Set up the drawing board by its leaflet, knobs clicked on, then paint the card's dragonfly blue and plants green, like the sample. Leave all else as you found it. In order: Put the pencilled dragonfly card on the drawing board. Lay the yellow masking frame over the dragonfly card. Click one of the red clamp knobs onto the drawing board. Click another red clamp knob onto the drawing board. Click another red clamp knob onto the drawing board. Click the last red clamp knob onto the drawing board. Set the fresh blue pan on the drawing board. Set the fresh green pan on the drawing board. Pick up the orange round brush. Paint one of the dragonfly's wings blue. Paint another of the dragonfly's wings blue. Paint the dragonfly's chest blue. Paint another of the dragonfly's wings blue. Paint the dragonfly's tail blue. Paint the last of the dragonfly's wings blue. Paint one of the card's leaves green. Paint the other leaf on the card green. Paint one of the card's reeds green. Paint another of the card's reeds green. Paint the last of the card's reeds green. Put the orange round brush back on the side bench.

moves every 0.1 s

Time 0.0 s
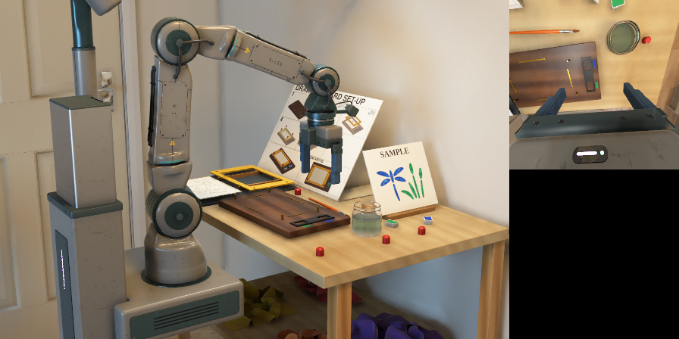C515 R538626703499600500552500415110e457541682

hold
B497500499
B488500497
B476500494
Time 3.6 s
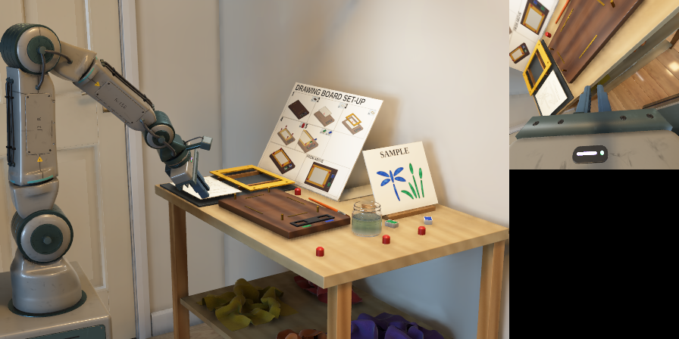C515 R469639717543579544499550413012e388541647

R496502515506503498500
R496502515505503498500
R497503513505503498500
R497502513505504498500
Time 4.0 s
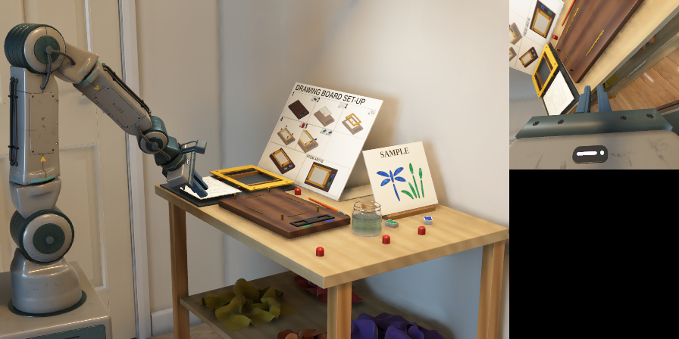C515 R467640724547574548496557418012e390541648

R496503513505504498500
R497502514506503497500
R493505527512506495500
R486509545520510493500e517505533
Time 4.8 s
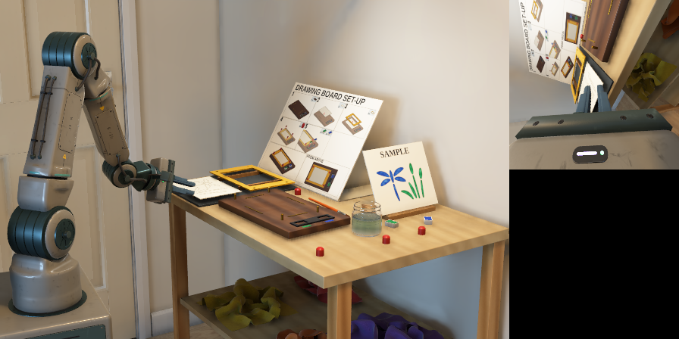C515 R456647755573535559491590458012e400548676

R475509544529513491500
R474511541527511491500
R477509534523509492500
R482507525519507494500
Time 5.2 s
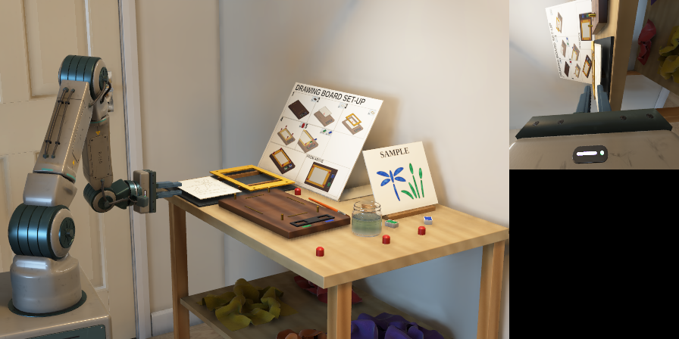C515 R447651770584506554498600493012e400564704

R489504515512505496500
hold
R499500500
hold
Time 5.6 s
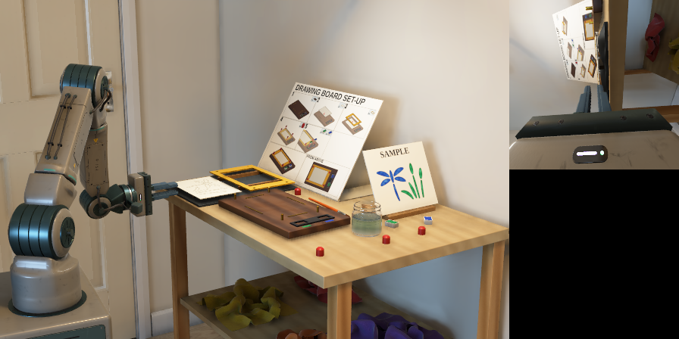C515 R445651773585500552500600500012e399570711

hold
R505502502
R511506504
R513507506
R510504505
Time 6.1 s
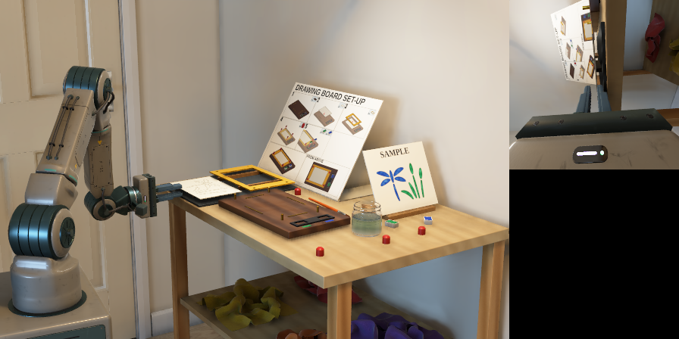C515 R448653774585500552500600500012e401571712

R507501504
R507500504
R508500504
R508500504
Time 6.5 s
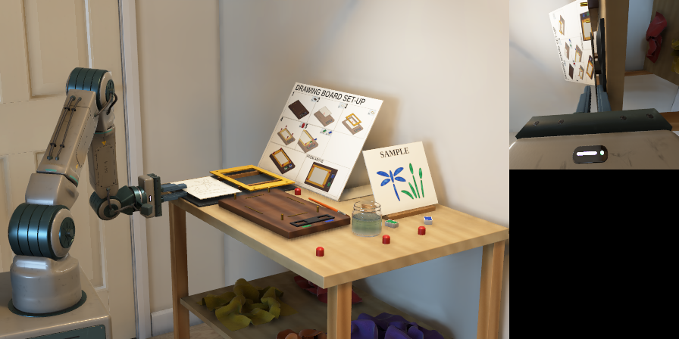C515 R451653776585500552500600500012e402572712

R505500503
hold
hold
R500500500500500500488
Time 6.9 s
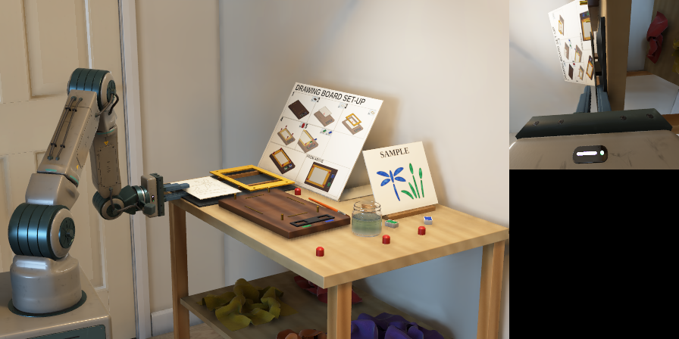C515 R452654777585500552500600500012e403572712

hold
hold
R501491498499499501500
R502479496499499503500
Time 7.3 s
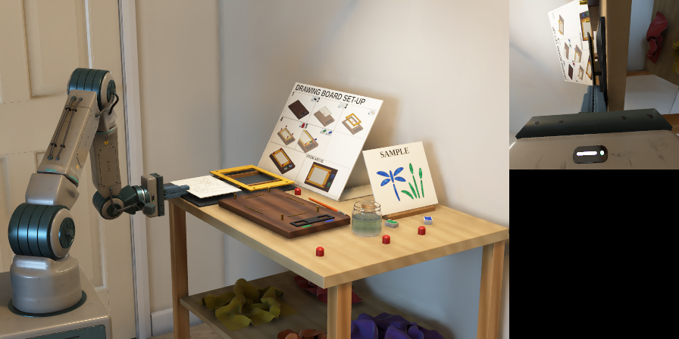C515 R453653777585501552500600499001e403571712

R509470490498499504500
R517471483497499504500
R528479473497499504500
R536488465498500504500
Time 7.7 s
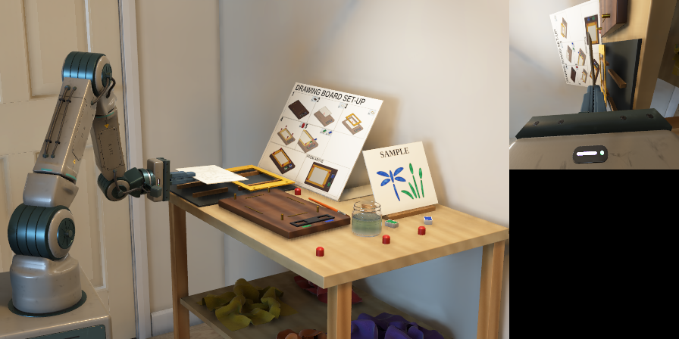C515 R457643772584506553495600496001e404560698

R542495460498500504500
R543496459498499504500
R543496458498499503500
R543496459497499503500
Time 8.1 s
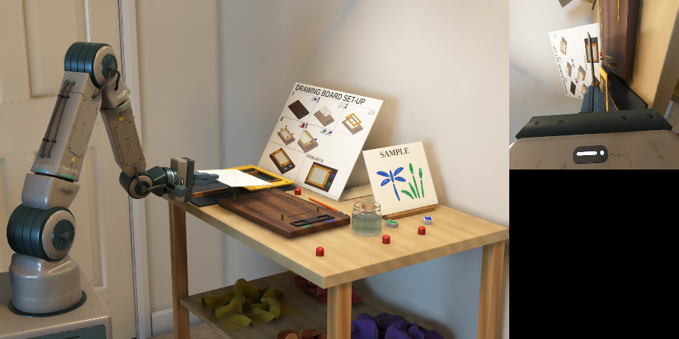C515 R476640754583513554489599493001e410554686

R543497459497500504500
R543496459498500504500
R538498464497499504500
R531499471497499505500
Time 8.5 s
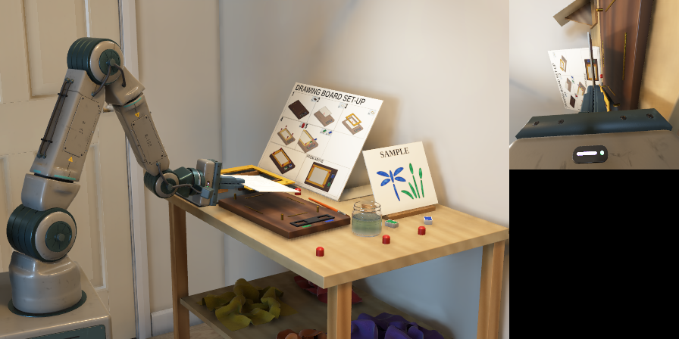C515 R493639738582520554484598489001e414551675

R523501479496500506500
R519502484496500506500
R512502490497500504500
R506501495
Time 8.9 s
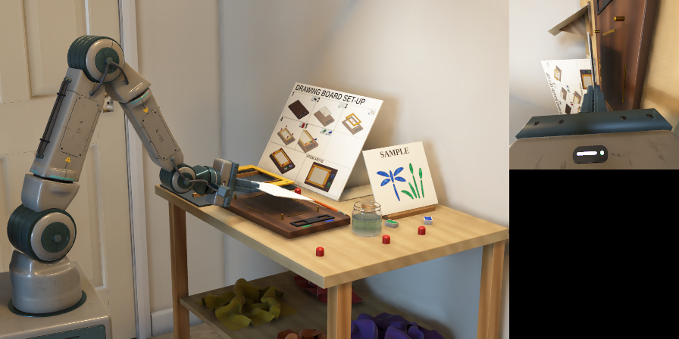C515 R501640731580529553476596484001e415549670

hold
hold
R500507500e502503507
R500513501e506506511
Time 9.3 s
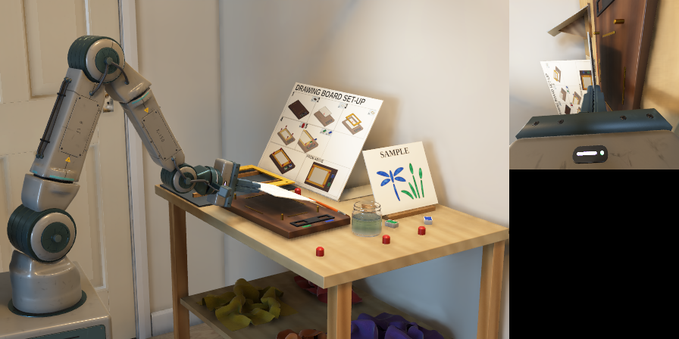C515 R501640731580529553476596484001e416550671

R501514501e508506511
R502510501
R501507501
R501506501
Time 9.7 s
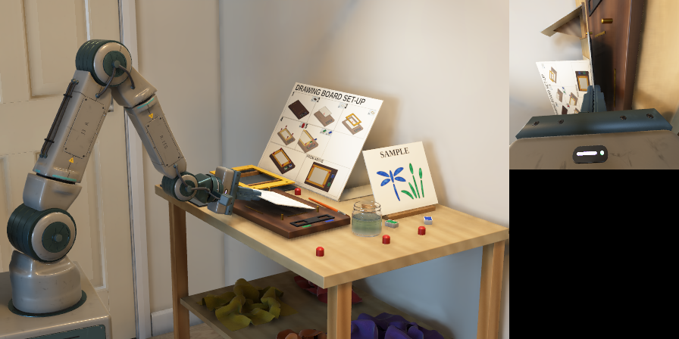C515 R502645731580529553476596484001e419552674

R502503501
R504502502
hold
hold
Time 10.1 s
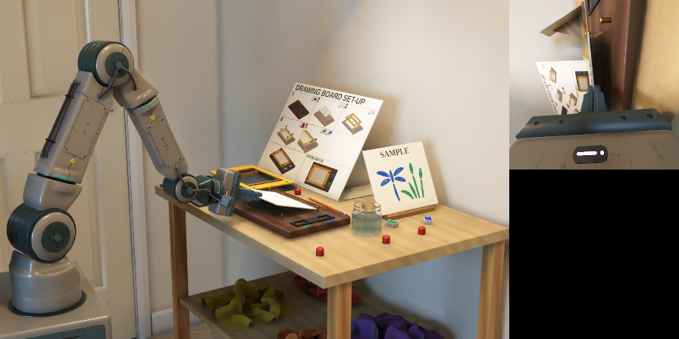C515 R502646731580528553476596484001e420553675

hold
R501500500500500500500
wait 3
R500500500500500500500
hold
hold
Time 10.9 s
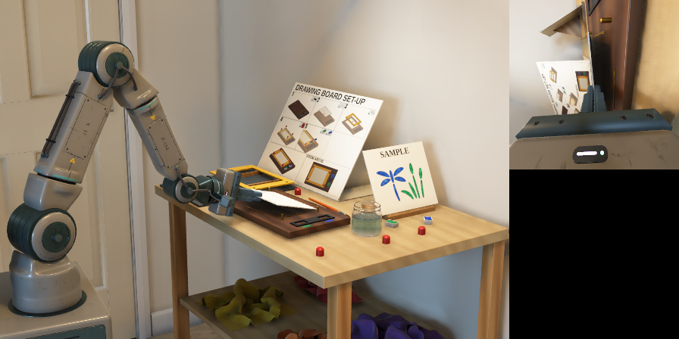C515 R502646731580528553477596484001e420553675

hold
R500500500500500500523
hold
hold
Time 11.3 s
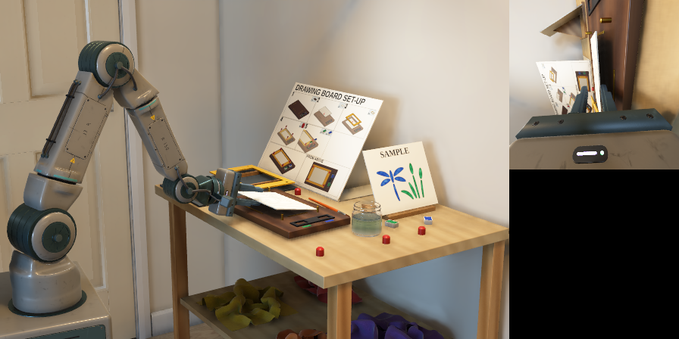C515 R502646731580528553477596484024e420553675

hold
R501500500499500502500
R502502501495500508500
R503504502491500514500
R501505501489500517500
